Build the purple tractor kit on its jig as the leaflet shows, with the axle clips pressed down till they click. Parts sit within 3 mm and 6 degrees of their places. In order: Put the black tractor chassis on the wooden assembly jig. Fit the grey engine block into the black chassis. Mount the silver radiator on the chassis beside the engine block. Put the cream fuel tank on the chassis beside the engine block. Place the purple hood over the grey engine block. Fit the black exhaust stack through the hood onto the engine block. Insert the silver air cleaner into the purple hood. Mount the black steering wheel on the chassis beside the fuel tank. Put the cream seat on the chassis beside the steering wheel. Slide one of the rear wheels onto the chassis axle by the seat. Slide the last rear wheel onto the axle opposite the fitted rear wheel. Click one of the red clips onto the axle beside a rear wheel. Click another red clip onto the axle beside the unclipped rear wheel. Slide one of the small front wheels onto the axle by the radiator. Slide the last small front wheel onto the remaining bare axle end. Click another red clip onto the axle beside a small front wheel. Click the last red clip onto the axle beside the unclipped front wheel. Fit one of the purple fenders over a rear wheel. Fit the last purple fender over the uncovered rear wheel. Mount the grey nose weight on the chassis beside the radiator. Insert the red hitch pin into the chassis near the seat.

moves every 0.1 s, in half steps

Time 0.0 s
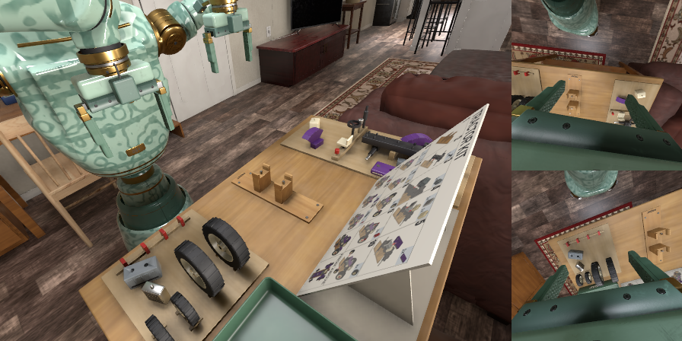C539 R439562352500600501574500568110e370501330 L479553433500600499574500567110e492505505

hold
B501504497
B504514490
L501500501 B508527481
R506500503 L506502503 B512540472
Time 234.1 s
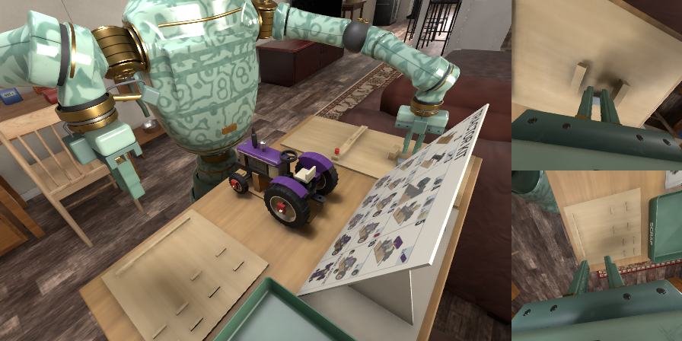C539 R439573330500600500576500435029e369522352 L601618401500600500585500448014e575550468

L497538494
L493522490
L488506484
L486498483
L489496483
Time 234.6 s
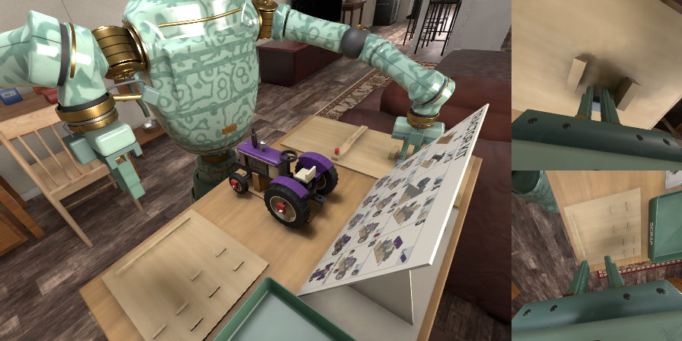C539 R439573330500600500576500435029e369522352 L598623397500600500585500448014e572553464

L492482488
L496468496501502499514
L497462497506502495500
L495464491513500491537
L489474483522500488500
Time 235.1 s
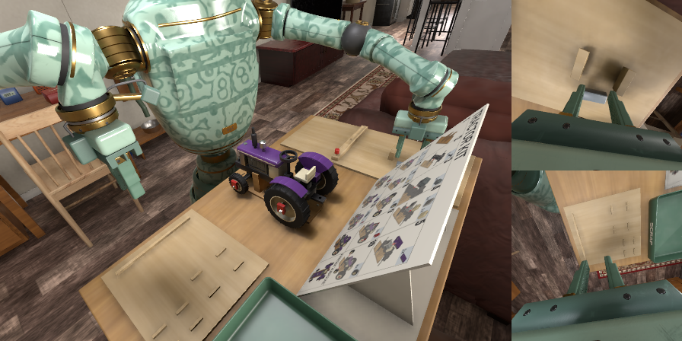C539 R439572330500600500576500435029e369522352 L597616395504600504585499447056e572550460

L487482480526500484513
L488488481523500487500
L492492488517500489500
L496496496
hold
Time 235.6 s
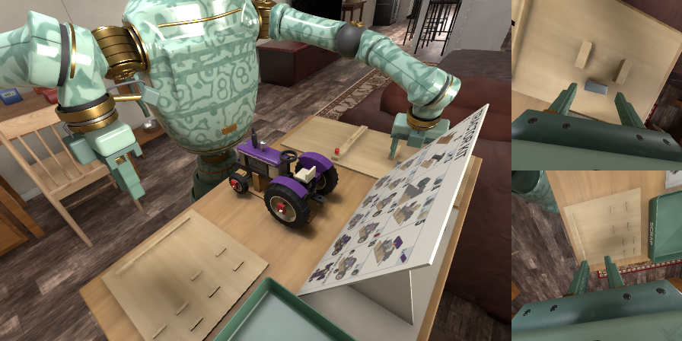C539 R439573330500600500576500435029e369522352 L594613391513597521585500447069e564548447

hold
hold
L500502503493500504500
L501506504486502508500
L501512504478502515500e527502543
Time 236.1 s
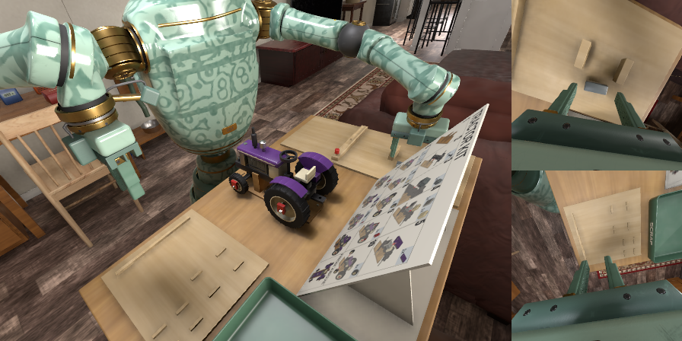C539 R439573330500600500576500435029e369522352 L595614391510598514584499446069e566548450

L503520506475502518500
L501530504478504515500
L500538503484502509486
L500534503491500505500
L501524501
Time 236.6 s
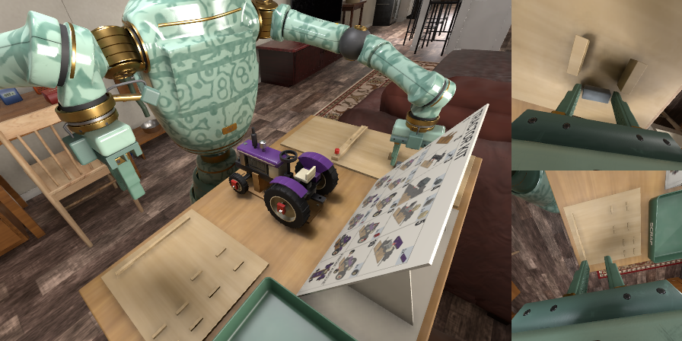C539 R439573330500600500576500435029e369522352 L595622392500600500584500445055e570552459

L499512501
L499502501
hold
L500498500500500500460
L500498500500500500460
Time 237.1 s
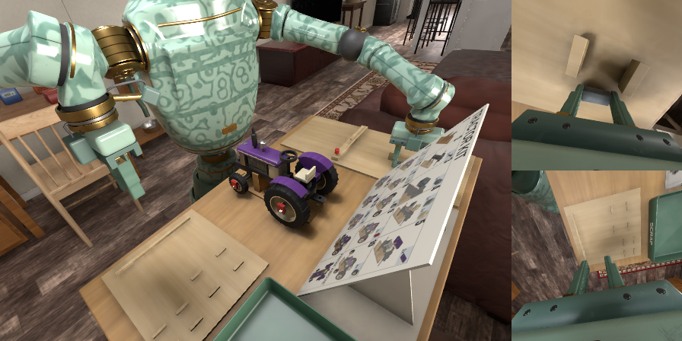C539 R439573330500600500576500435029e369522352 L595623392500600500584500445047e570553458

L500500500500500500460
L499500501500500500490
L499498501500500500490
L500498503500500500490
hold
L500500500
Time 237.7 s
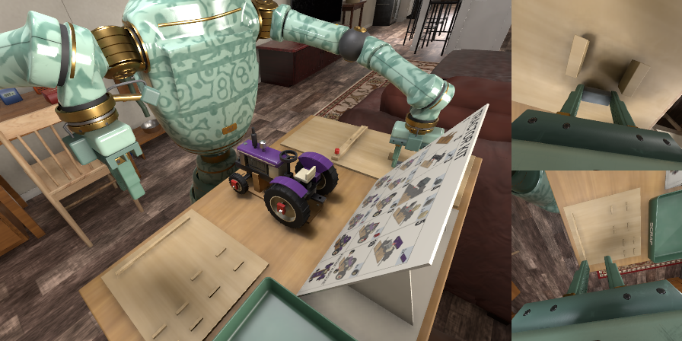C539 R439573330500600500576500435029e369522352 L595623392500600500584500445047e570553459

hold
hold
hold
L486482502500498500500
L469466505500492500500
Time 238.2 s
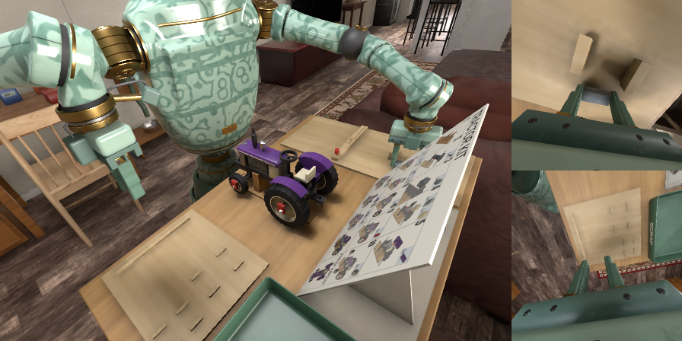C539 R439573330500600500576500435029e369522352 L593621392500600500585500447047e570553459

L440460509500484500500
L413460512500478500500
L400460516501476501500
L398460516501474501500e512466516
L398460516501474501500e508464506
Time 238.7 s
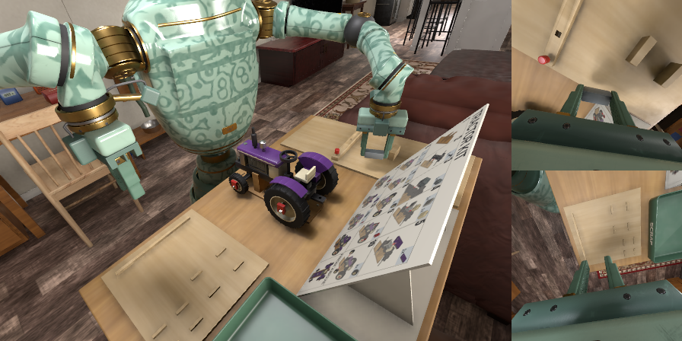C539 R439573330500600500576500435029e369522352 L569611396501600499594498466047e575546467

L396460515500474503500e504466499
L396460515501474501500
L396460515501474501500
L396462512501472501500
L395462510501470501500
